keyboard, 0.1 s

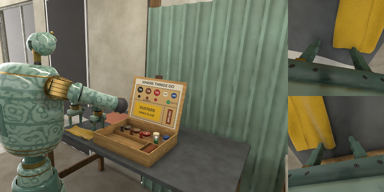R -304 567 1250, 0 100 0, 59 0 81, 63. L -507 569 1374, 0 100 1, -58 1 -81, 78. Base. Camera 599, 1 23 97, 100 -4 0

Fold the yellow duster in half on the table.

R> f1 s2 z8 L> f1 z3
